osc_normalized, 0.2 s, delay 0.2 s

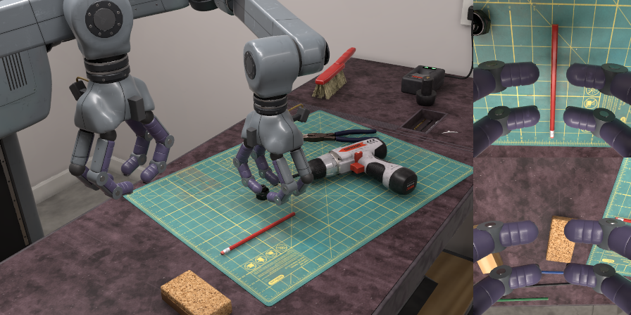R 635 -101 212, 0 0 -100, 0 100 0, 21, tips 22 -20 156, 22 20 156, -22 20 156, -22 -20 156. L 707 176 74, -1 0 -100, 98 -21 -1, 22, tips 22 20 156, 22 -20 156, -22 -20 156, -22 20 156. Camera 1252 -571 654, -57 67 -47, 78 62 -6

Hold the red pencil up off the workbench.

[0.000, 0.000, 0.000, 0.000, 0.000, 0.000, 0.73, 0.000, 0.000, 0.000, 0.000, 0.000, 0.000, 0.000, 0.000, 0.000, 0.000, 0.000, 0.000, -0.001, -0.001, -0.104, 0.000, 0.000, 0.000, 0.72, 0.000, 0.000, 0.000, 0.000, 0.000, 0.000, 0.000, 0.000, 0.000, 0.000, 0.000, 0.000]
